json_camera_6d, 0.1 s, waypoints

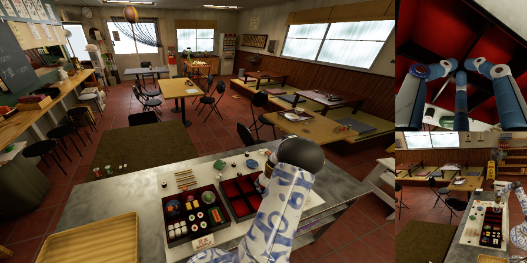R 355 331 817, 1 81 59, -95 19 -24, 13, tips 0 -15 146, 12 8 146, -12 7 146. Base. Camera 1599, 0 -84 -55
{"arm": {"position": [0.355, 0.331, 0.817], "rotation": [0.304, 0.556, -0.773, -0.953, 0.190, -0.238], "gripper": 0.013, "thumb": [0.000, -0.015, 0.146], "index": [0.012, 0.008, 0.146], "middle": [-0.012, 0.007, 0.146]}, "base": [0.000, 0.000, 0.000]}

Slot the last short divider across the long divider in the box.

{"arm": {"position": [0.385, 0.314, 0.800], "rotation": [0.140, 0.562, -0.815, -0.990, 0.097, -0.104], "gripper": 0.015, "thumb": [0.000, -0.016, 0.146], "index": [0.014, 0.008, 0.146], "middle": [-0.014, 0.008, 0.146]}, "base": [0.000, 0.001, 0.000]}
